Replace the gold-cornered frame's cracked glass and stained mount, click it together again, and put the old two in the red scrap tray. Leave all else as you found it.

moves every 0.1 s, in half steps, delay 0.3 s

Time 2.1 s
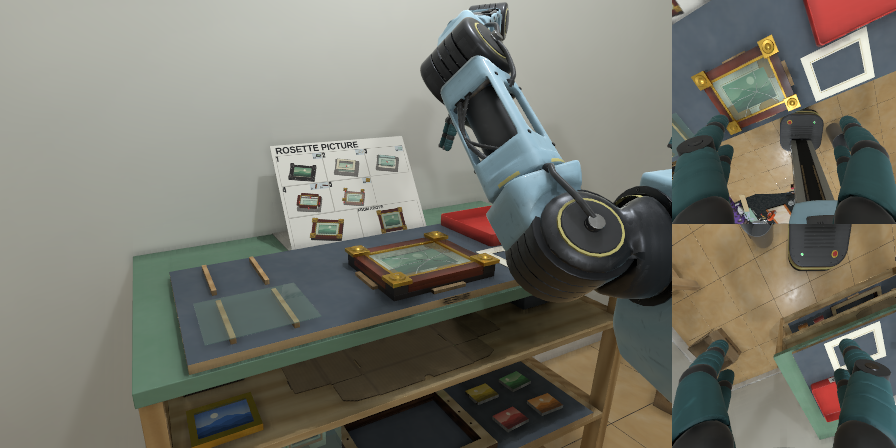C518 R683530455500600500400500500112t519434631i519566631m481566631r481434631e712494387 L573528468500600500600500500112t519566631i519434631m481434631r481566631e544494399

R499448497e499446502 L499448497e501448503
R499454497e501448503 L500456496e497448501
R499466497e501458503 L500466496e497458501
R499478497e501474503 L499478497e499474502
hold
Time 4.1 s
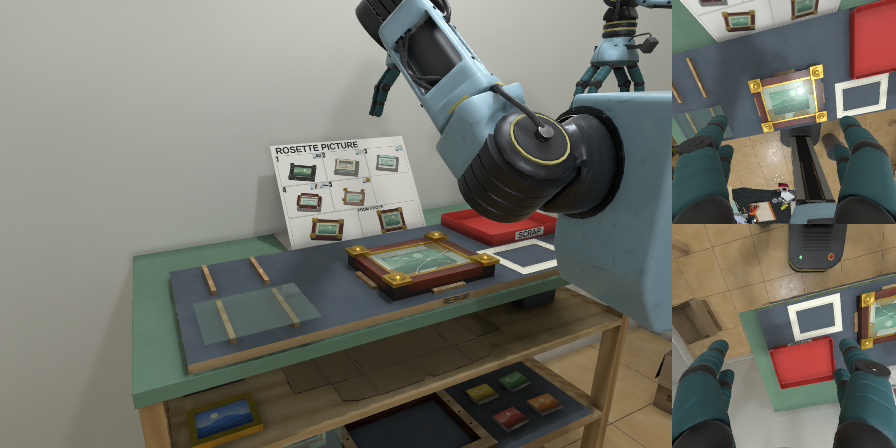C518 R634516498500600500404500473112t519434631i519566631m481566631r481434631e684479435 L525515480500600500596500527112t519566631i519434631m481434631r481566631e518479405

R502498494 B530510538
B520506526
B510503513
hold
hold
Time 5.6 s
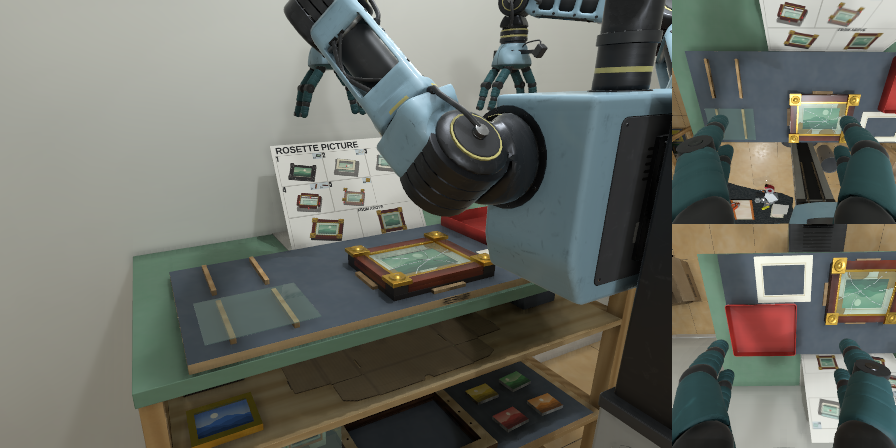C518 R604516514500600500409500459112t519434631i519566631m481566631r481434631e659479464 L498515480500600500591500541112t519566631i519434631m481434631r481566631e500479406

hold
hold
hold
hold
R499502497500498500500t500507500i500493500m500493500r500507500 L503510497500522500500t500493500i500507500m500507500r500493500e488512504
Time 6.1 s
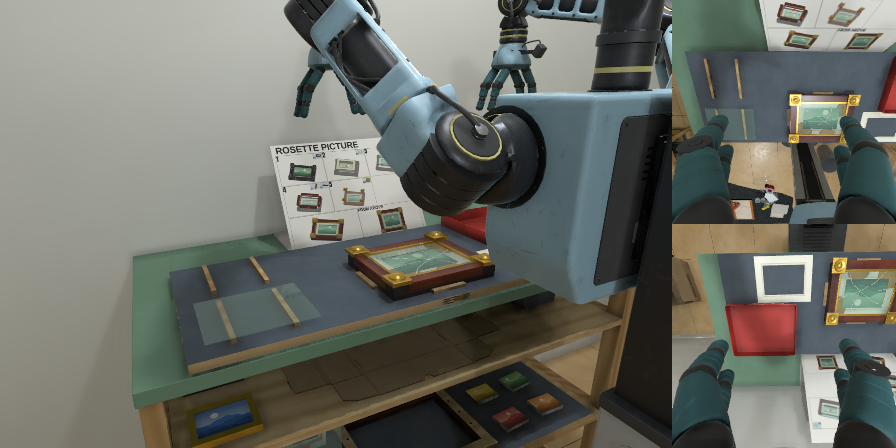C518 R604516514500600500409500459112t519434631i519566631m481566631r481434631e659479464 L498515480500600500591500541112t519566631i519434631m481434631r481566631e500479406

R495506496500494500500t500512500i500488500m500488500r500512500 L506522496500544500500t500488500i500512500m500512500r500488500e478518502
R489514494500490500500t500511500 L507534494500570500500t500488500i500512500m500512500r500488500e473522498
R485522490500484500500t500511499i500489499m500489499r500511499 L508542495500586500500t500489500i500511500m500511500r500489500e473522498
R479532488500478500500t500511500i500489500m500489500r500511500 L509546493500596500500t500489500i500511500m500511500r500489500e474522496
R475540488500472500500t500511500i500489500m500489500r500511500 L511548493501600498500t500489500i500511500m500511500r500489500e475522499
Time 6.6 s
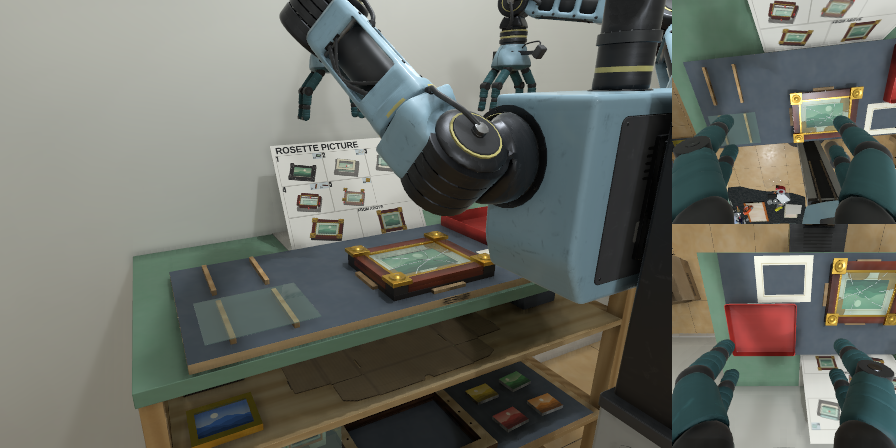C518 R603517514500600500410500456093t519446631i519555631m481555631r481445631e659479464 L499519480500600500599500514092t519554631i519445631m481445631r481555631e497481406

R471548487500466500500t500512500i500488500m500488500r500512500 L511550493501600498500t500489500i500511500m500511500r500489500e475524499
R469552486500464500500t500510500i500489500m500489500r500511500 L511550493501600498500t500490500i500511500m500511500r500489500e475526503
R467554485501462503500i500490500m500490500r500510500 L510550495500600500500t500496500i500504500m500504500r500496500e478526502
R465556485501462503500i500497500m500497500r500503500 L510548495500600500500t500497500i500504500m500504500r500496500e481526504
R465554485501462503500t500508499i500489499m500489499r500511499 L511548493500600500500t500497499i500503499m500503499r500497499e481526504
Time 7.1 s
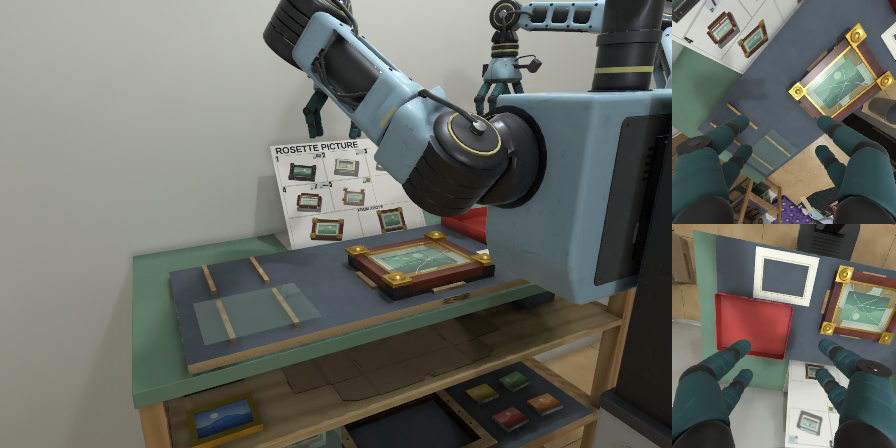C518 R597527512501600500422500437060t519463631i519539631m481539631r481461631e658481466 L501529480500600500583500445061t519538631i519460631m481460631r481540631e491486404

R466556483500462500500t500501500i500499500m500499500r500501500 L511548493498600499500t500489498i500515498m500515498r500485498e483528504
R466554483500462500500t500499500 L511550493498600499500t500497499i500505499m500505499r500495499e483528506
R465556485500462500500 L510550495501600498500t500502500i500499500m500499500r500501500e485528507
R465554485499462502500 L510550495501600498500i500495501m500495501r500505501
R467556485499462502500 L511548493500602500500t500503501
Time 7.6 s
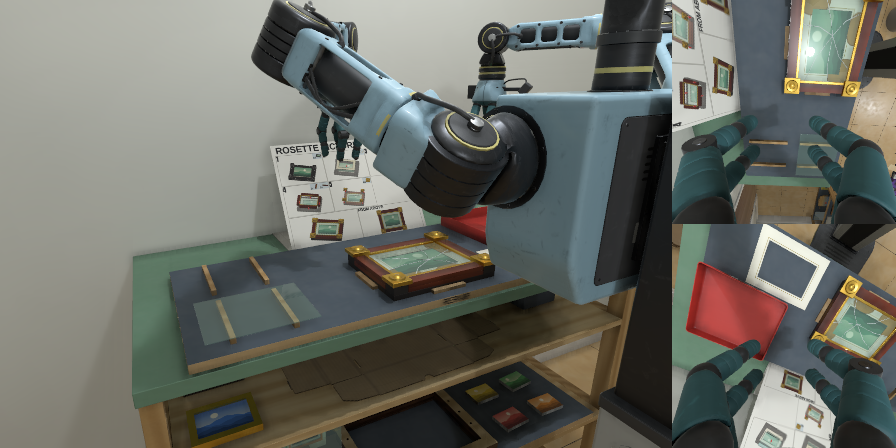C518 R590538509500600500441500419051t519466631i519533631m481533631r481467631e656484469 L503539479500600500531500405044t519530630i519470630m481470630r481530630e487491405

R467556485500462500500 L513548494500602500500
R467556485502462501500 L513548494500600500500e489528507
R466554483502462501500 L510550495500600500500e491526507
R465554485499462502500 L510550495500600500500e493526508
R465554485499462502500 L511548493498600499500e493528508
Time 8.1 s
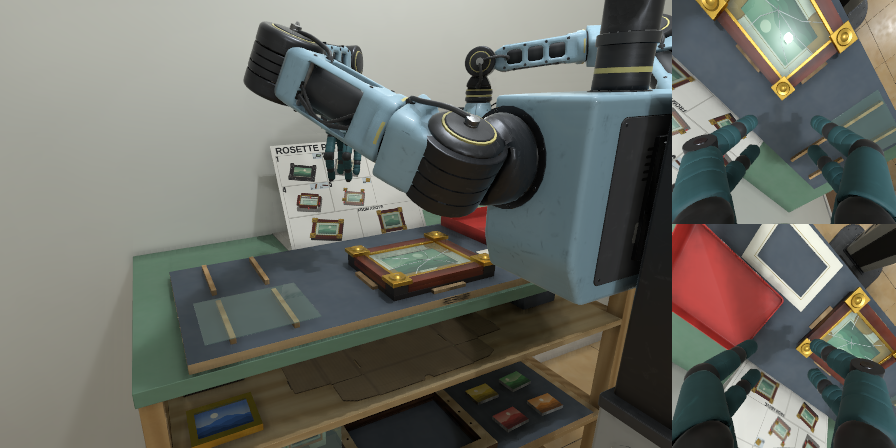C518 R583550507501600500466500406054t519465631i519535631m481535631r481465631e651488473 L506550478500600500459500409054t519535631i519465631m481465631r481535631e483497405

R467554485499462502500 L513548494498600499500e493528508
R467556485502462501500 L512548496500600500500e493528508
R467556485502462501500 L510548495500600500500e495528509
R467556485502462501500 L511550493500602500500e493530506
R465554485499462502500 L511548493500602500500e495528507
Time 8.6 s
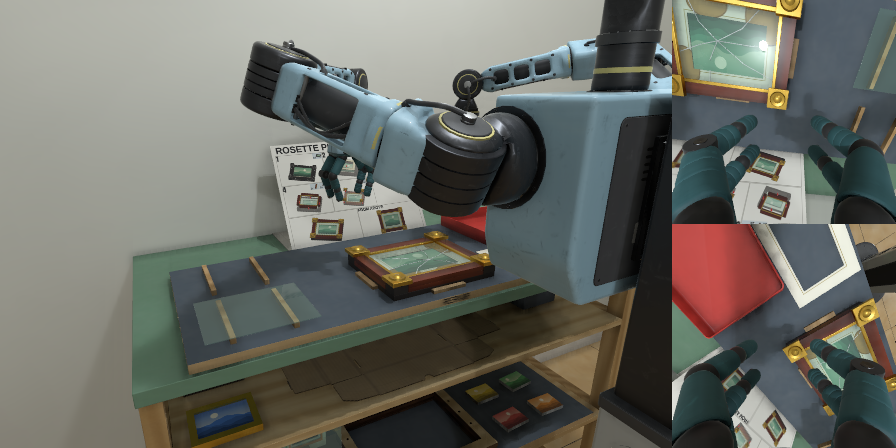C518 R575563504500600500496500400054t519465631i519535631m481535631r481465631e646493476 L508561478500600500405500467054t519535631i519465631m481465631r481535631e481502406

R467554485499462502500 L511548493500600500500e495528507
R467554485500462500500 L512548496501600498500e497526507
R470554484502462501500 L512548496501600498500
R469550486502464501500 L513548494500600500500
R476542489501470503500 L510546495500600500500
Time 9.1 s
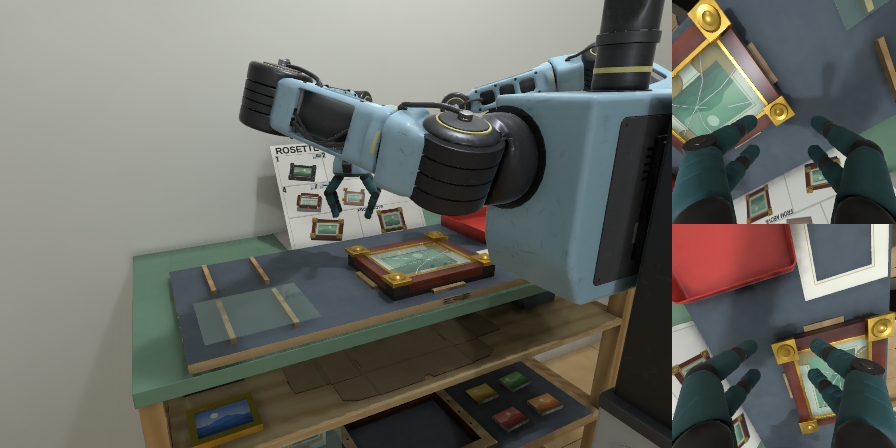C518 R567575501500600500524499403054t519465631i519535631m481535631r481465631e639498479 L510572477500600500408500540054t519535631i519465631m481465631r481535631e480508407

R482536491499478502500 L510542495500596500500e501524509
R490526492 L508540497500576500500e502520507
R496518494 L508536497500550500500e503514508
R499508497 L506526496502526501500
hold
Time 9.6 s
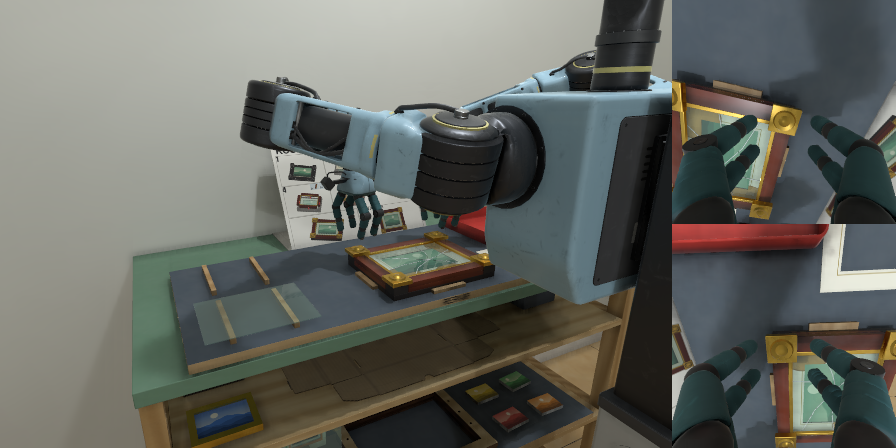C518 R563583499500600500540500409054t519465631i519535631m481535631r481465631e633503480 L512581477500600500449500586054t519535631i519465631m481465631r481535631e480514409

hold
hold
hold
hold
hold
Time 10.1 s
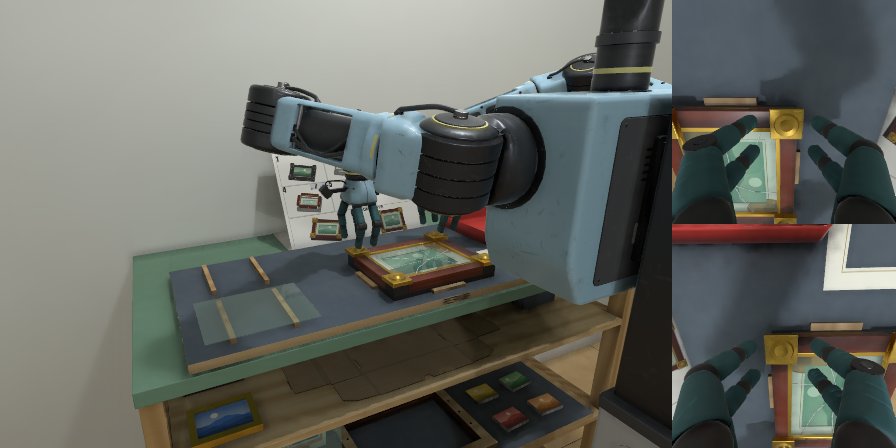C518 R562584499500600500541500409054t519465631i519535631m481535631r481465631e633504480 L512584477500600500459500591054t519535631i519465631m481465631r481535631e480515409

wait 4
R503498497 L501498496
hold
hold
hold
R501508498 L500506500
R499516497 L498514499
R499522497 L496522499498500499500
R498522499 L496522499
R500516500503500499500 L498516499
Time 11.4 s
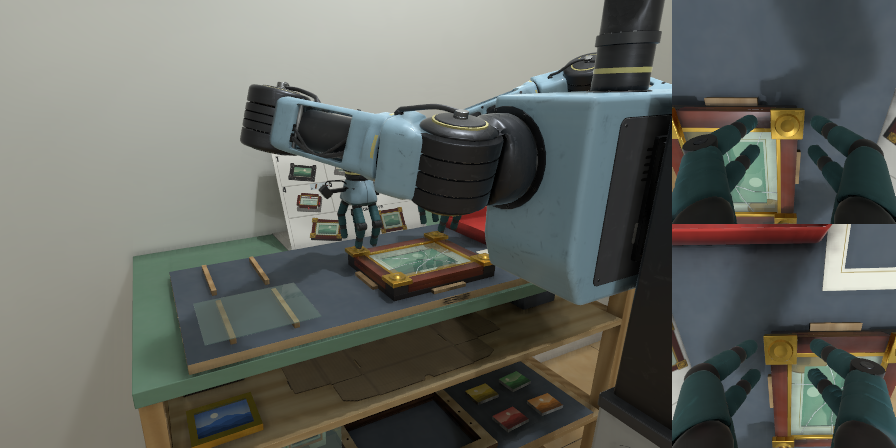C518 R563585499500600499541500409054t519465631i519535631m481535631r481465631e633504481 L512585477500600500459500591054t519535631i519465631m481465631r481535631e480515409

hold
L501502498
hold
hold
R501500498 L501500498
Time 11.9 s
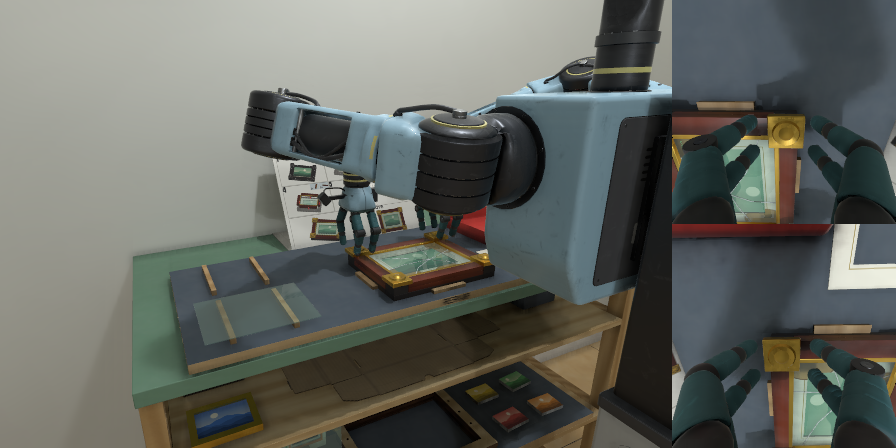C518 R562588499500600500541500409054t519465631i519535631m481535631r481465631e632506481 L512588477500600499459501591054t519535631i519465631m481465631r481535631e480517409

R501504498 L501504498
R501508498 L501508498
R503510499 L501510498
R503510499 L501510498
R503510499 L503510499
R501510498 L503510499
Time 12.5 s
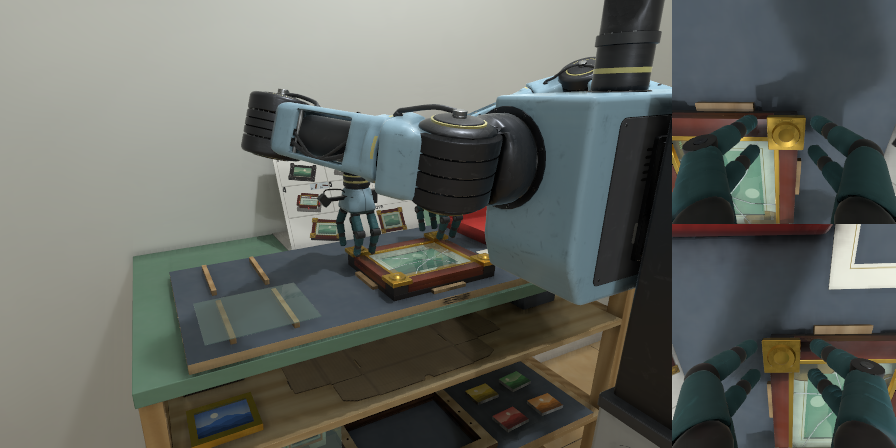C518 R562590499500600500541500409054t519465631i519535631m481535631r481465631e631506481 L511590477500600499459500591054t519535631i519465631m481465631r481535631e480517409

R501510498 L501510498
R501510498 L501510498
R501498498 L501498498
Ri500501500m500501500
Li500499500
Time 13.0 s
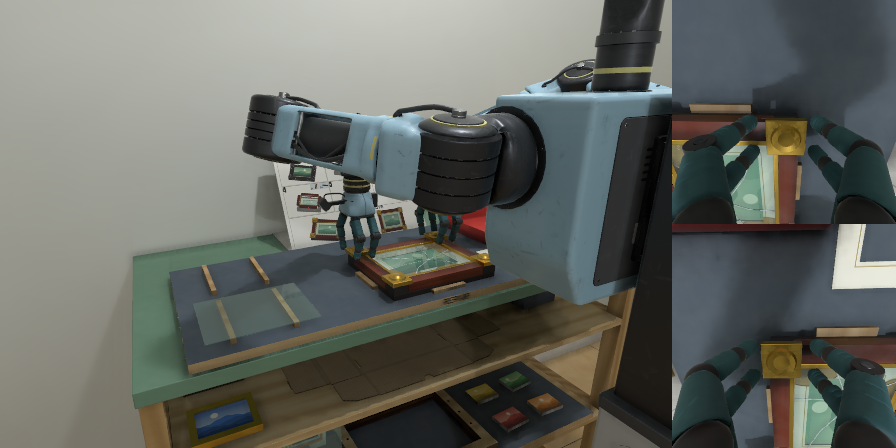C518 R562591499500600500541500409053t519465631i519535631m481535631r481465631e631507481 L512591477500600499459501591054t519535631i519465631m481465631r481535631e480518410

Ri500501500m500501500
Rm500501500
hold
R503500497 L501500498
R503502499499498502500 L501504498502502501500
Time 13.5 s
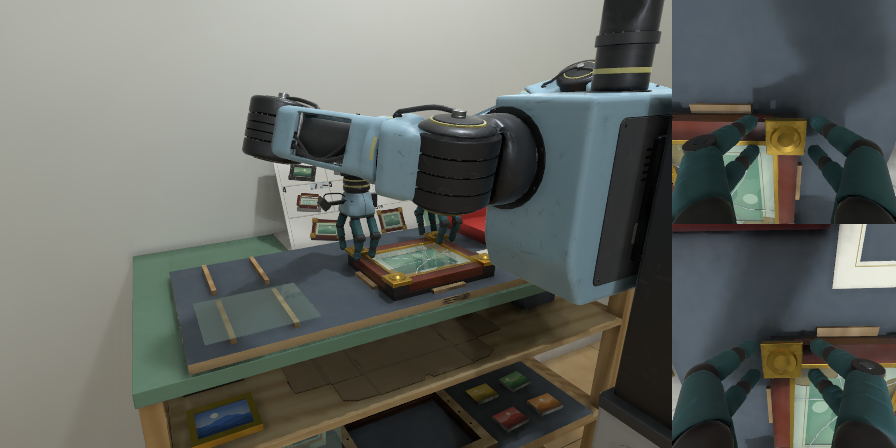C518 R562591499500600500541500409054t519465631i519535631m481535631r481465631e631507481 L511591477500600499459501591055t519535631i519464631m481464631r481535631e480518409

R503504499t500510500i500490500m500490500r500510500 Lt500490500i500510500m500510500r500490500
R503504499t500512500i500488500m500488500r500512500 L501506498t500488500i500512500m500512500r500488500
Rm500488500 L500506500502500501500i500512500m500512500
Rt500507498i500490498m500492498r500512497 Lt500494498i500509498m500511498r500489497
Rt500516494i500477492m500480493r500526490 Lt500484495i500522493m500524492r500475491
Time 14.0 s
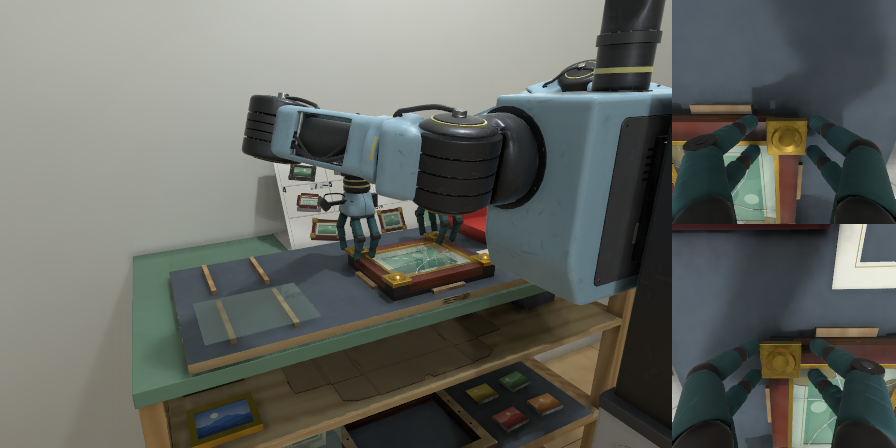C518 R562591499499600500542500409043t519470632i519530631m481528631r481470632e631507481 L511591477500600500460500592042t519529632i519471631m481469631r481530632e479518409

Rt500525489i500465484m500466484r500539481 Lt500475490i500535484m500535484r500462482
Ri500467485m500467485 Lm500533485
Rt500524492i500468486m500468486
R502502494500504500500r500537483 L501502496502496501500t500477491
R502500494500510500500 L501500496502490501500
R502498494500514500500 L501498496502486501500
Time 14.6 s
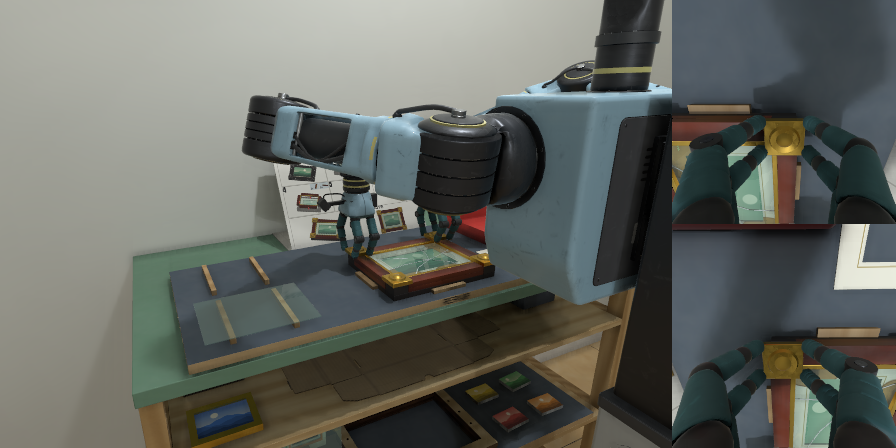C518 R562591500500600500542500409037t519472630i519526630m481526630r481472631e631508481 L511591477500600500460500592037t519527630i519474630m481474630r481527631e480518409

hold
R501496496
R501494496500498500500 L501498498500502500500
R501492496500492500500 L501494498500508500500
R501494496500490500500 L501494498500510500500
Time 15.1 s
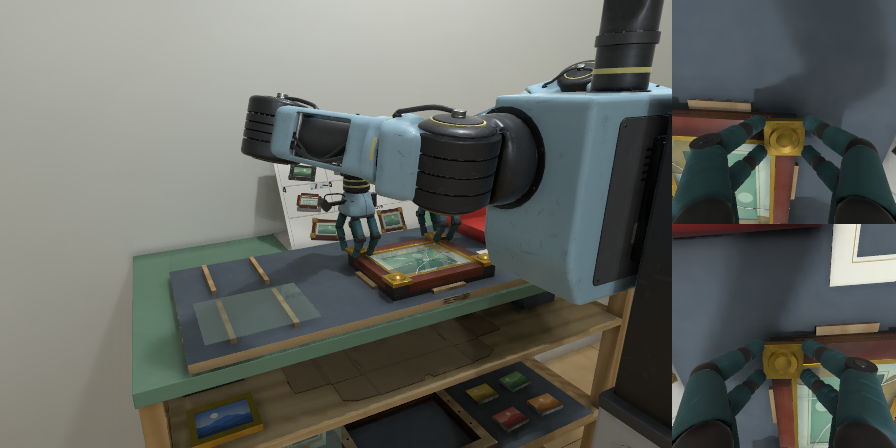C518 R562591499500600499536500407037t519472630i519526630m481526630r481472631e631507481 L511591477500600500454500589037t519527630i519473630m481474630r481527631e479518409

R503492497500490500500 L501492496500510500500
hold
hold
R501498496
hold
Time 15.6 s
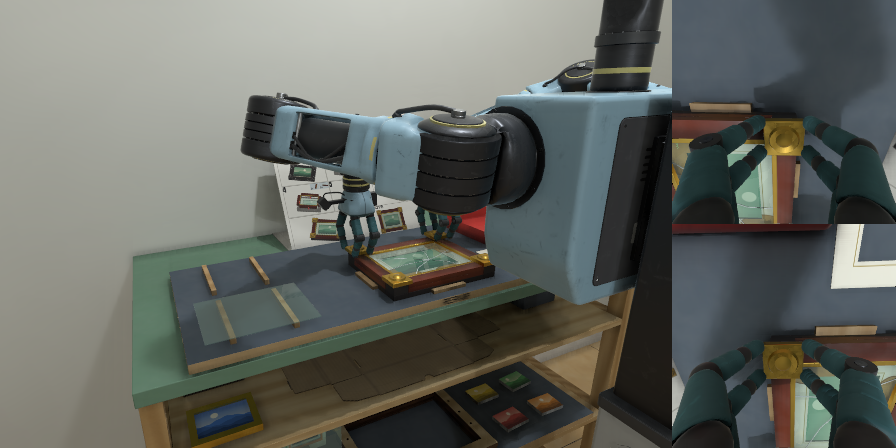C518 R562590499500600499541500409037t519472630i519526630m481526630r481472631e632507481 L511590477500600500459500591037t519527630i519473630m481473630r481527631e479518409

hold
R501488496t500521493i500470488m500470488r500534485 L503488499t500480493i500531487m500531487r500467485
R501476496t500518494i500474490m500474490r500531487 L503476499t500482495i500527490m500527490r500470488
R501466496t500516496i500477492m500477492r500528490 L501468496t500484496i500525492m500524492r500473490
R501466498t500515497i500479493m500479493r500526491 L500468496t500486496i500523492m500522492r500475491
R496478505t500514497i500480494m500480494r500524492 L488478493t500487496i500521493m500521493r500477492
R487488517t500513497i500481494m500481494r500523492 L467488490t500488497i500520494m500520494r500478493
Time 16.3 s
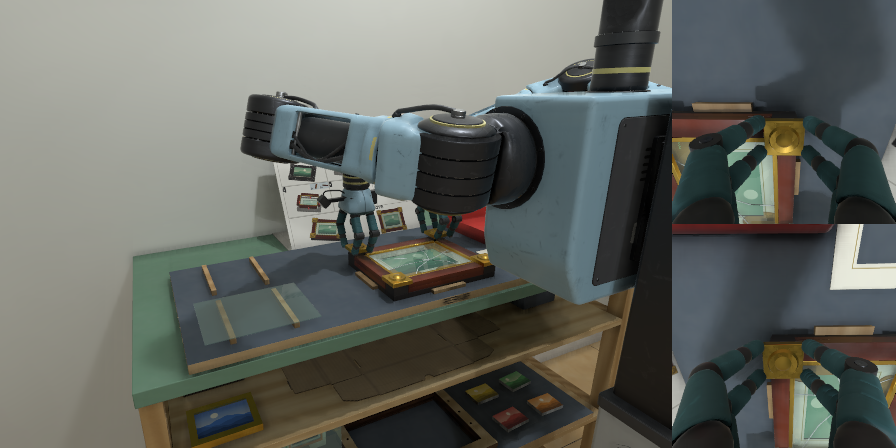C518 R562588499500600499541500409038t519473630i519526630m481526630r481472631e632506481 L511588477500600500459500591037t519527630i519473630m481473630r481527631e479517409

R471496532 L437494480m500519494r500479493e477498466
R454498547t500512497i500482494m500482494r500522493 L409498470i500519494e468500449
R441498559r500521493 L388498462r500480493e465500440
R434500567 L377498458m500518495e465504433
R437516566 L373498456e470504437
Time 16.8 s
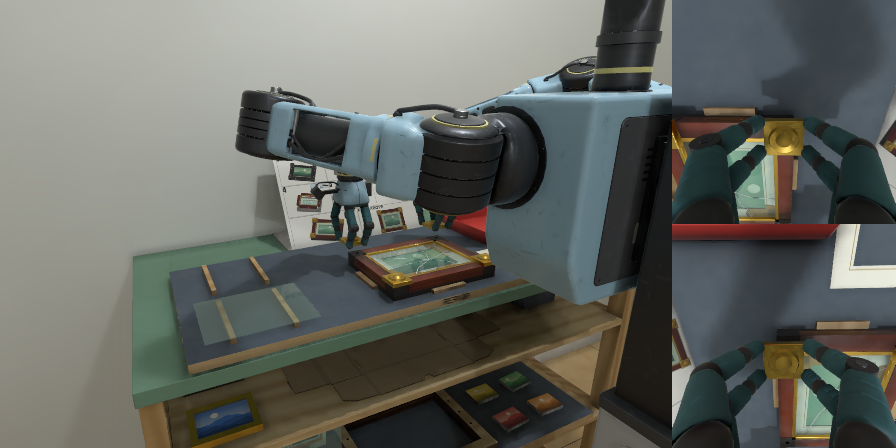C518 R559584503500600499541499409038t519473630i519527630m481527631r481473631e628507481 L505584475500600500459500591038t519527630i519473630m481473630r481527631e475516403

R445534556 L377504458
R465550536 L402528465t500489498i500518495r500481494
R485554518 L429554473
R498544506 L463560484
R502532501 L486550492
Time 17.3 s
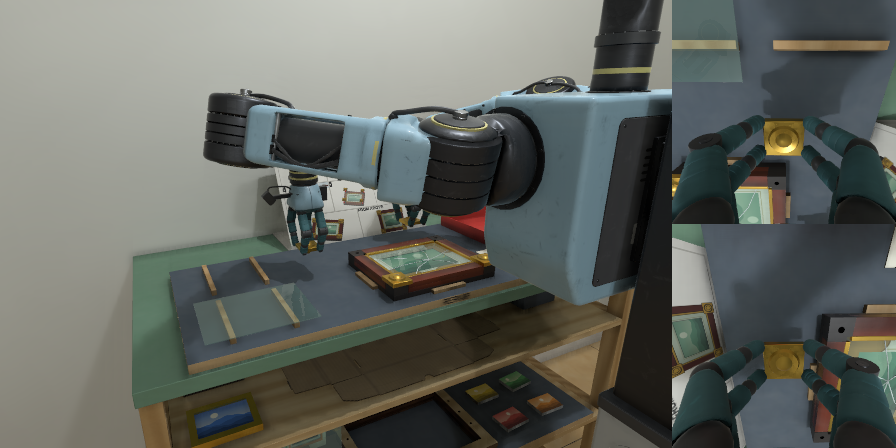C518 R545589516500600498541498409038t519473630i519527630m481527630r481473631e609519476 L477586466501600501460500591038t519527630i519472630m481473630r481527630e469518390

R503520499 L497534497
R503514497t500508499i500487497m500487497r500515496 L501524498t500492498i500514496m500513496r500485496
R503510497t500503499i500495499m500495499r500505499 Lt500497499i500505499m500505499r500495499
Rt500499500i500501500m500501500r500499500 Lt500501500i500499500m500499500r500501500
Rt500497500i500503500m500503500r500497500 Lt500503500i500497500m500497500r500503500
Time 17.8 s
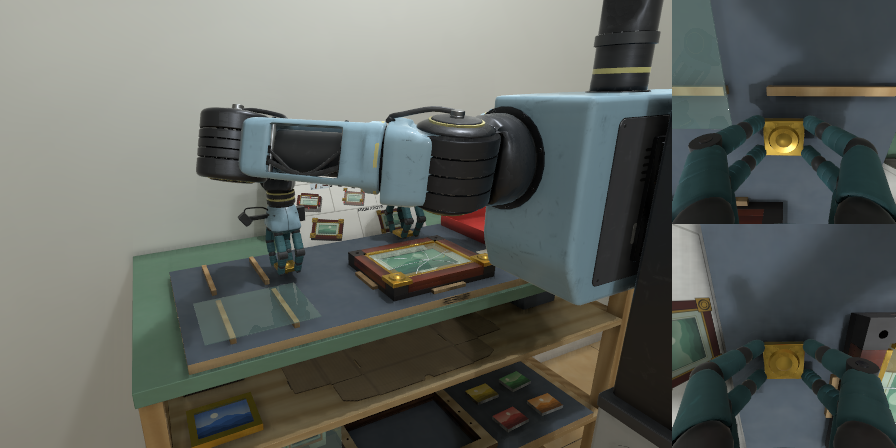C518 R545596518500600499541499409039t519473630i519528630m481527630r481473631e607524475 L472596464500600500459500591038t519527630i519472630m481472630r481527630e468522389

Rt500496500i500504500m500504500r500496500 Lt500504500i500496500m500496500r500504500
hold
L503500499
Rm500502500r500498500 Lt500502500r500502500
Rt500499501i500501501 Lt500502501m500499501
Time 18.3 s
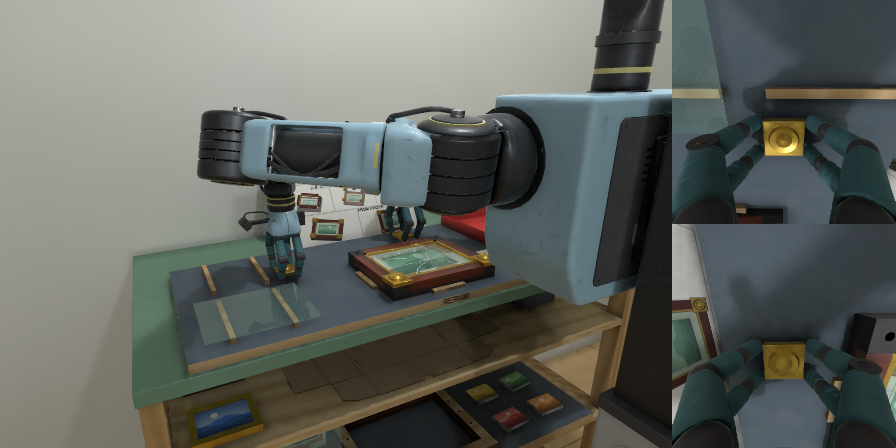C518 R545597518500600499541499409046t519469630i519531630m481531630r481469631e606525475 L472597464500600500459500591046t519531630i519468630m481469630r481531630e469522389

Li500499501r500502501
Rt500499501m500501501
Ri500501500 Lm500499500
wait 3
R505498498
L504496500
R506498496
R506498496
hold
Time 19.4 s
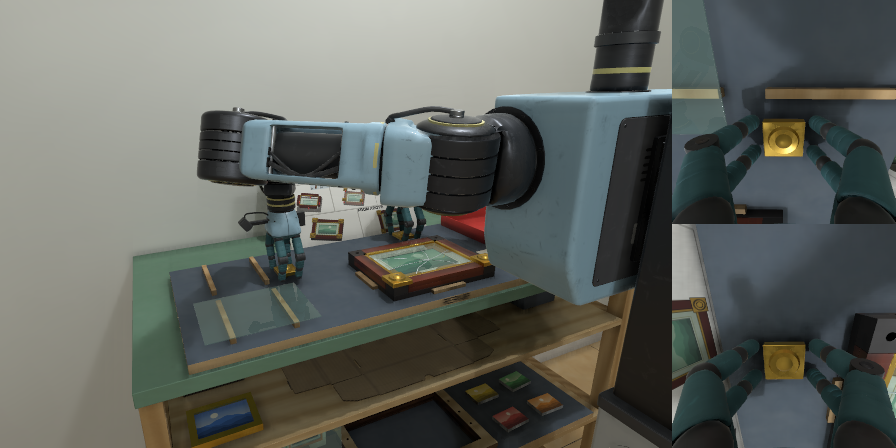C518 R545597518500600499541500409051t519467631i519534631m481534631r481467631e607524475 L472597464500600500459500591051t519534631i519467631m481466631r481534631e468522389

hold
hold
R503482499t500498500i500502500m500502500r500497501 L503484499t500502500i500498500m500498500r500502500
R506462496 L505464498
R512432485r500498500 L513434494
R523416468r500499500 L529418485e497470484
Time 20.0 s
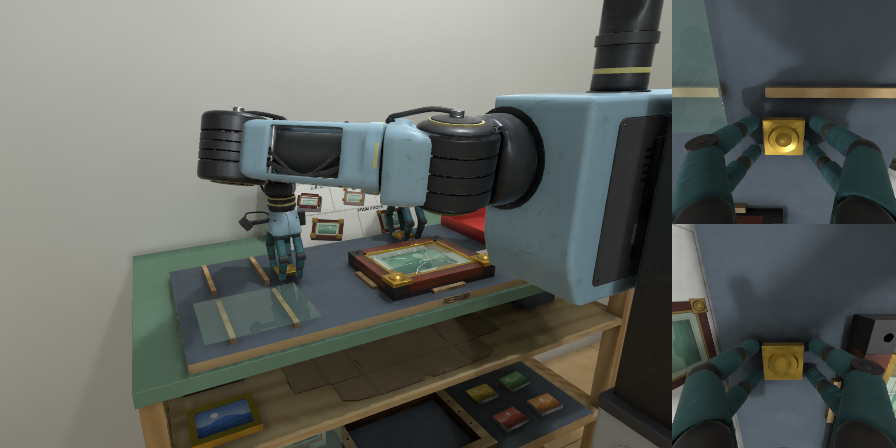C518 R545597517500600499541499409051t519467631i519534631m481534631r481467631e607524475 L472597464500600500459500591051t519534631i519467631m481466631r481534631e468522389

R541430436 L562430472e496472477
R559458407 L594458456e496478477
R571484386 L614482447
R577494377e590442506 L624494444
R577498375498500499500e580448498 L624498442
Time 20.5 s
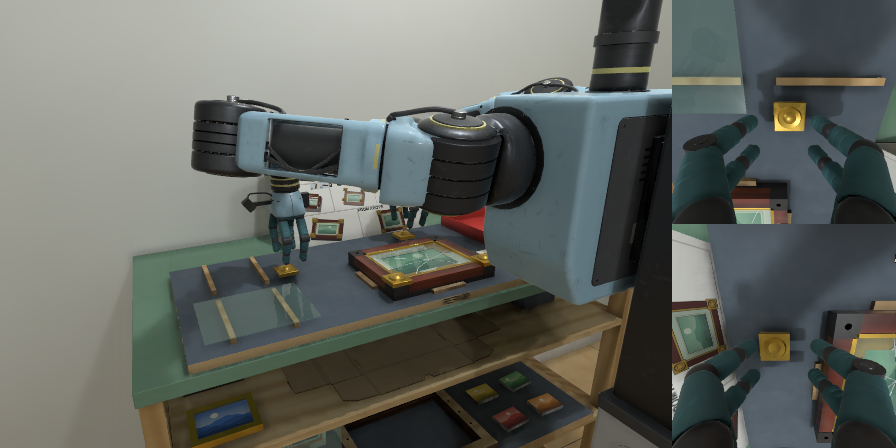C518 R550583509500600500541501409054t519465631i519535631m481535631r481465631e619510479 L480584460500600501459499591054t519535631i519465631m481465631r481536631e468517385

R577500375e571452493 L627500441
R577500375 L627500441
R577500377 L627500441
R576500379 L624500442
R571502386 L617502446
